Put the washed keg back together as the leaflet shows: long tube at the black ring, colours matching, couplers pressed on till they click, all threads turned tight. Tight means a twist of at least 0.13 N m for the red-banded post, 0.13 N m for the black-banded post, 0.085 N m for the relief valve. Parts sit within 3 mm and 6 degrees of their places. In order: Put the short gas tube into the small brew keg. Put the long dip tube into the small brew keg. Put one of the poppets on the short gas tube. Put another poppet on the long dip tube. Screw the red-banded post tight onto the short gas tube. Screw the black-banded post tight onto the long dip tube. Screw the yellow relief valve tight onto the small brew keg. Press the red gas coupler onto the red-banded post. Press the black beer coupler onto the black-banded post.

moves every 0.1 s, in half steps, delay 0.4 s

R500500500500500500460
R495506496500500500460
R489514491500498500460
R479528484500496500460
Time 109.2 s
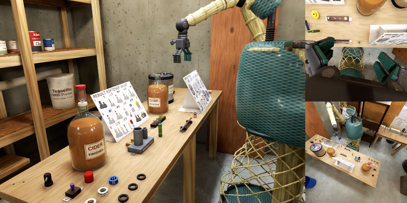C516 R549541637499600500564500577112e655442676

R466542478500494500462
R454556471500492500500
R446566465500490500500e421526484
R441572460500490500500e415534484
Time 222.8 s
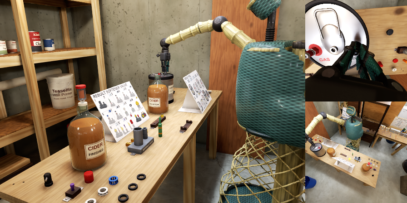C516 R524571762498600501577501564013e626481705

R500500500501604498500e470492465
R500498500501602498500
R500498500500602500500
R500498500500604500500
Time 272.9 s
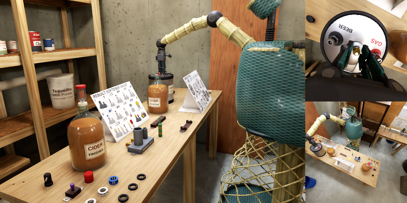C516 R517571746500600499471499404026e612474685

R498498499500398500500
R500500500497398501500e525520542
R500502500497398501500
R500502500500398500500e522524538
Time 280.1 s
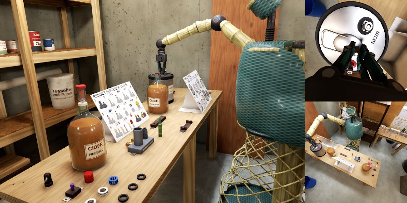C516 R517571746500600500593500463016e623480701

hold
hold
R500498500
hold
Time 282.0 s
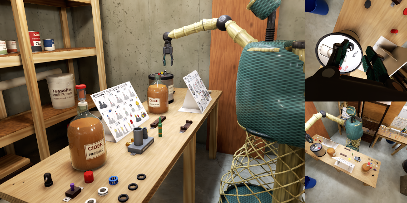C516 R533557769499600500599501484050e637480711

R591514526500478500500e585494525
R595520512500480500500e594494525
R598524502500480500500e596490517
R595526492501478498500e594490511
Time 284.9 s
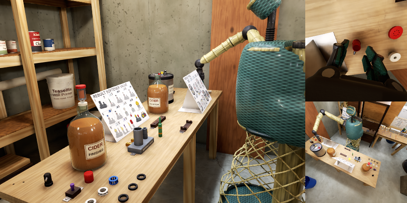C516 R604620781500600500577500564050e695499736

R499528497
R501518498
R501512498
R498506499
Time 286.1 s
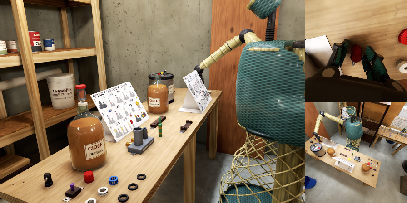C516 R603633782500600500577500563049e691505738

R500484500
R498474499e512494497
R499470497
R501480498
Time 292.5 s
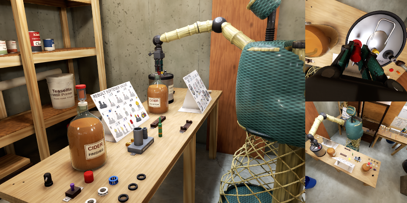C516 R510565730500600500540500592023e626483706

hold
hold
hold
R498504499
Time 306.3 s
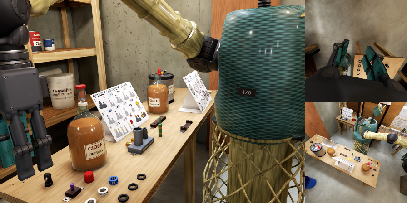C516 R451545334500600500419500558049e468448447

R468536567500536500500
R468536567501536498500
R468536567501536498500
R469534565502534501500e490496533
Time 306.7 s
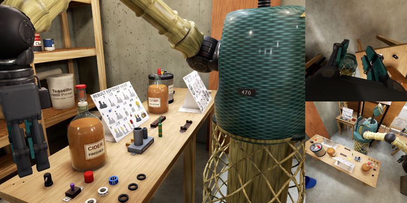C516 R443553349500600500438500579049e464445456

R469534565502534501500
R468536567500536500500
R468536567500536500500
R471536566502536501500e493496525
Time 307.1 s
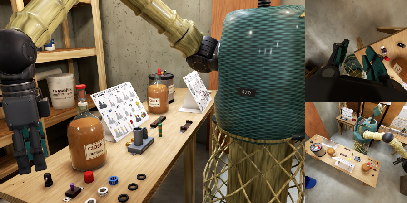C516 R435562366500600500466501594049e462443465

R471536566502536501500e493498525
R468536567502536501500e494498524
R468534567500536500500
R469534565500536500500
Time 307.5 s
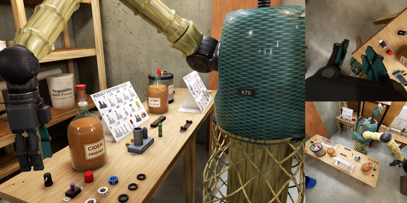C516 R427571381500600500493500600049e460442471

R468536567502536501500
R468536567502534501500e493504516
R469536565502534501500e491506520
R468536567501536503500e491506516
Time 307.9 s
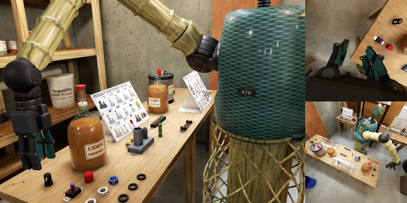C516 R421578394500600500518500598049e458442477

R468536567499536502500e492506514
R471536566500536500500e492508514
R471536566502536501500e490512513
R469536565502536501500
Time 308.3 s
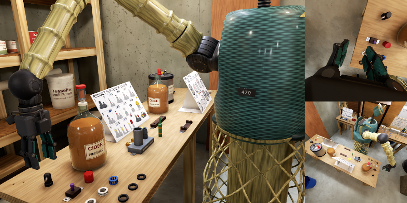C516 R413587410500600500547500588049e456443481

R469538565500536500500
R469540565500536500500
R471540564502536501500
R471544559501536503500
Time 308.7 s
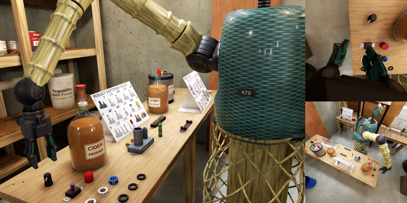C516 R406594423500600500567500574049e454445485

R473548556501534503500e479530508
R480552546500532500500e476536505
R485554533500526500500e480536491
R493544515502514501500e486530487
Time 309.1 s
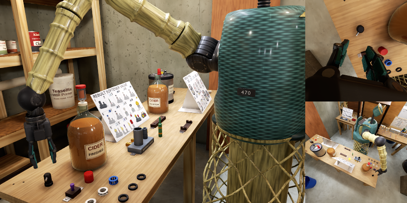C516 R398605440500600500587500549049e451450487

R501528503e491520491
R503512499499500502500e496508494
hold
hold
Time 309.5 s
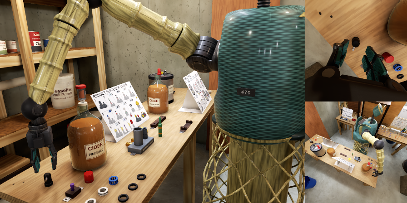C516 R394616448501600500595499531049e446457488

hold
hold
hold
R503498499
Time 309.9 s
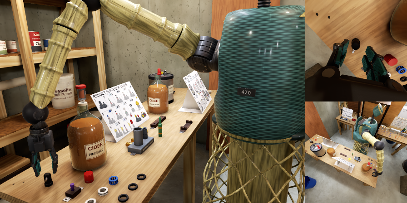C516 R394620449500600500596500529050e444460486

hold
R501498498
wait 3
R497506507500506500500
R492514512500510500500
R493524510500508500500
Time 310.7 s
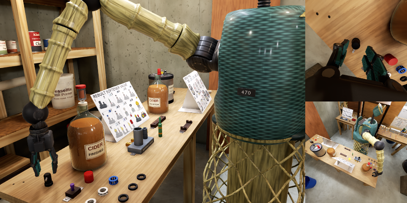C516 R394620448500600500596500529049e445460486

R497532503
R501536498
R501534498
R502528501
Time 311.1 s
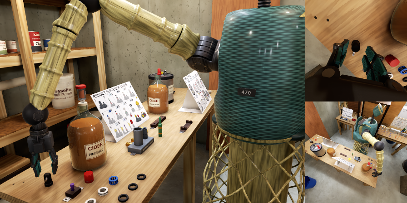C516 R393622450500600500597500524049e444461486

R502518501
R502512501
R503506499
hold
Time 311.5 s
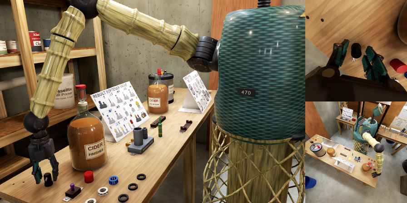C516 R392629450500600500597500524050e441467484

R500498500
R500498500500500500460
R500498500500500500460
R501500498500500500460
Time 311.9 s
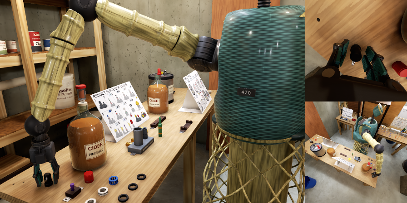C516 R393633450500600500597500524050e440470483

R503500499500500500471
R503498499
R500492500
R500484500e503488512
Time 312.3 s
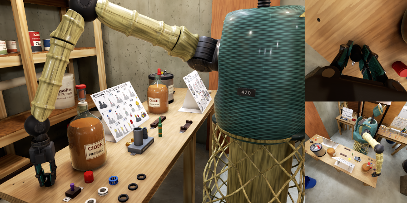C516 R392632450500600500597500524024e440470483

R502474501
R503470499
R503480499
hold
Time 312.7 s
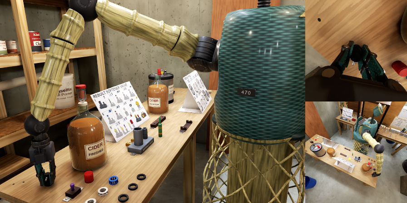C516 R392632450500600500597500524023e440469483

hold
hold
hold
R503486499
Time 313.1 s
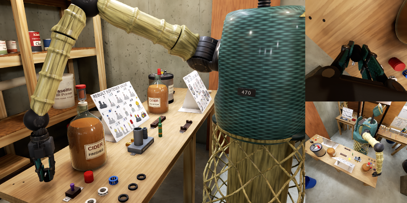C516 R393627450500600500597500524023e442466485

R500472500
R500454500
R501436498
R501418498e526444525
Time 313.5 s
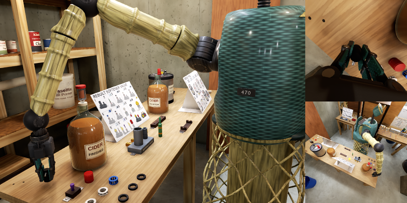C516 R392627450500600500597500524023e442466485

R503406499e532438532
R503400499e537436530
R500398500
R501396498
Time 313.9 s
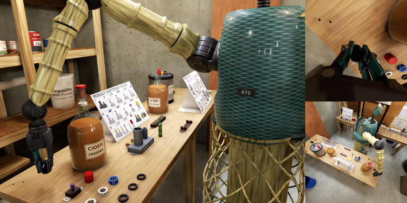C516 R392615450500600500597500524023e445458487

R501396498e542444528
R501398498e541448531
R500398500e542450528
R500398500e541452525
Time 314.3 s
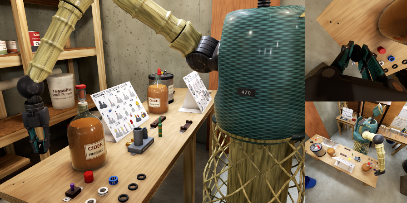C516 R392593450500600500597500524023e453444494

R501398498e541456525
R499398497e542460523
R499398497e541464521
R501400498e539466520
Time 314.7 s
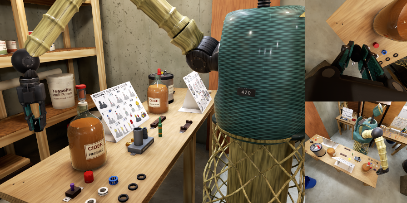C516 R392570450500600500597500524023e463432500

R501402498e537468519
R501414498
R501430498
R500452500
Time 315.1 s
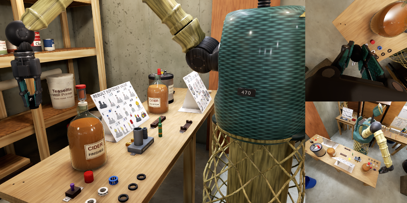C516 R392550450500600500597500524023e472423506

R500468500
R501486498
R501496498
hold
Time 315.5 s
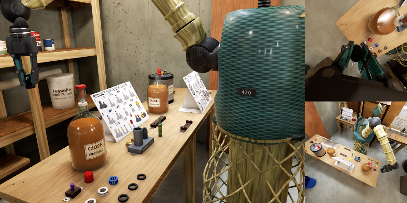C516 R393530450500600500597500524023e480417509

hold
hold
hold
B497500500
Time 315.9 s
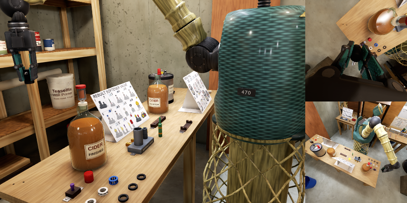C516 R392527450500600500597500524023e481415509

B487500500
B473500500
B460500500
B451500500
B445500501
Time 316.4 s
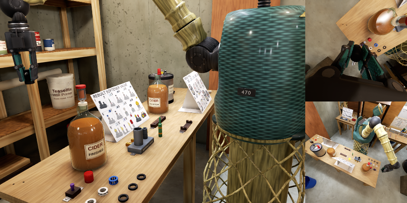C516 R392528450500600500597500524023e482415510

B442500501
B443500500
B449500500
B458500500
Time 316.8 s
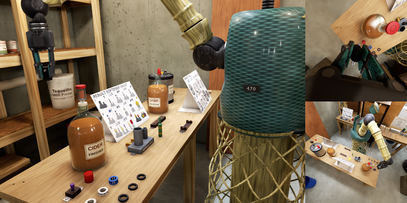C516 R404527466500600500597500524023e491415523

B470500500
B484500500
B495500498
B499500492
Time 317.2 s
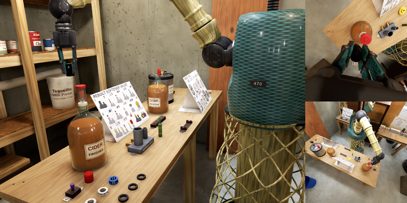C516 R418527486500600500597500524023e506415543

B500500486
B501500479
R502496505 B501500472
B501500466
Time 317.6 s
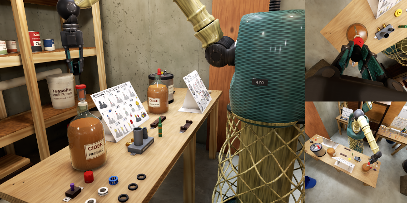C516 R422527490500600500597500524023e510415550

B501500460
R502500501 B500500453
R503498503 B500500448
B500500443
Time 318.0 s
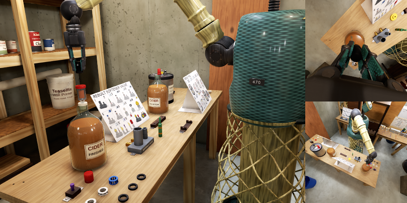C516 R419527507500600500599500516023e512415558

B500500437
B500500433
R502498501 B500500430
B500500426
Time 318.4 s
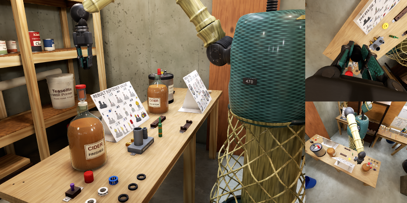C516 R419527541500600500600500501023e517415576

B500500423
R503498499 B500500421
B500500419
B500500418
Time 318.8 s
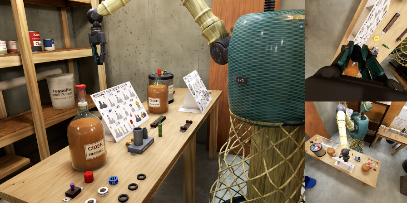C516 R424527582500600500599500483023e530415600

R503498499 B500500418
B500500418
B500500418
B500500419
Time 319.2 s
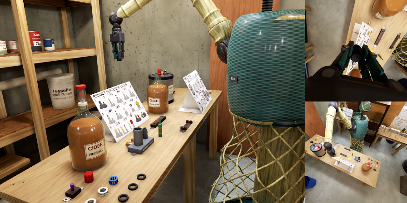C516 R444527633500600500591500460023e551415626

B500500421
B500500424
B500500427
B500500431
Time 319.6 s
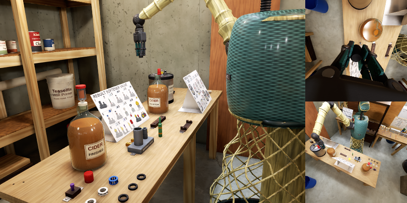C516 R482527685500600500576500435023e578415646

R499498497 B500500435
B500500439
B500500443
R497498497 B500500449
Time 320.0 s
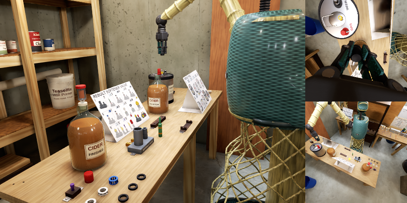C516 R523527718500600500559500419023e608415657

B500500455
B500500461
B500500467
B500500474
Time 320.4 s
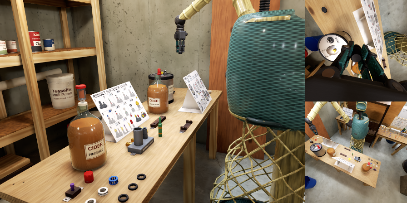C516 R559527736500600500543500410023e633415661

R497500497 B500500481
Re505502502 B500500487
R495498498
hold
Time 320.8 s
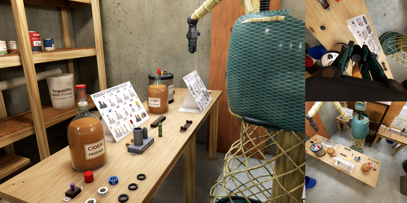C516 R584527744500600500533500406023e649415661

hold
hold
hold
hold
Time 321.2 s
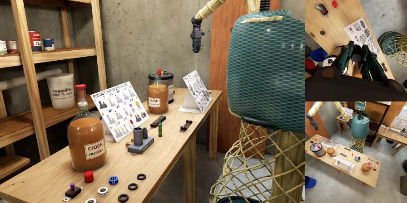C516 R590527746500600500530500405023e656416661

R499500497500458500500
R499500497500416500500e561528534
R502498501499404502500
R502498501497404501500e567540541
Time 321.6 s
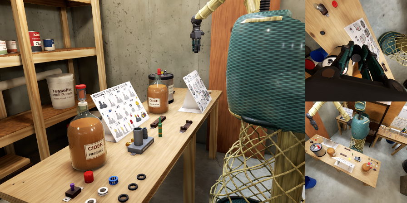C516 R590527746500600500530500405023e655416661

R498500499500404500500
R495500498500410500500e553542537
R489502500500440500500
R480508506500470500500
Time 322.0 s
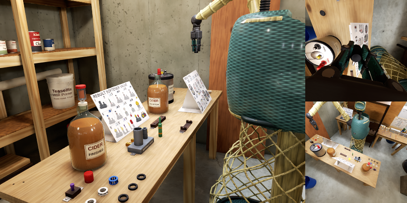C516 R590527746500600500572500431023e666421667

R460514511500476500500
R446518513500472500500
R441522515500468500500e460532535
R437522518499466502500
